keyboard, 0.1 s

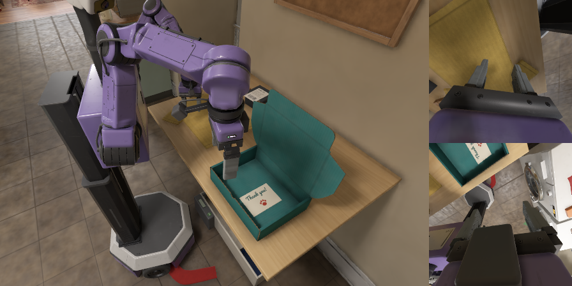R 19 416 373, 0 100 0, 22 0 -97, 94. L -105 673 903, 0 100 0, -100 0 4, 53. Base. Camera 795, 0 71 71, 100 0 0

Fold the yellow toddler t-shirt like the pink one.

R> w1 L> q1 B -9 0 3.0
